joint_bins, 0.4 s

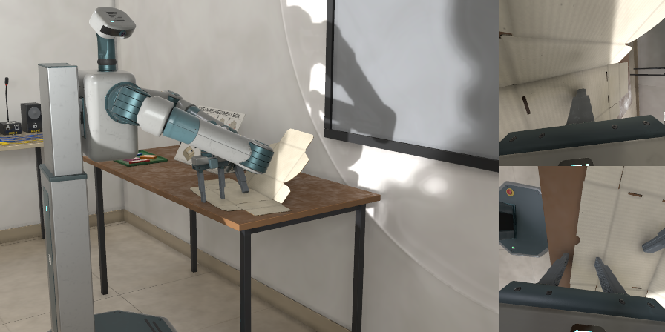R joints 64 22 -86 127 63 -100 11, 423 -37 19, 7 0 -100, 100 0 7, 66. L joints 78 36 -103 100 101 -36 52, 584 18 17, 1 -65 -76, 1 -76 65, 0. Torso joints 655. Base. Camera -464 -2239 652, 42 88 -21, 90 -43 0

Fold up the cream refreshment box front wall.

131 129 128 120 130 132 120 131 128 128 128 128 128 128 128 0 128 128 128 128
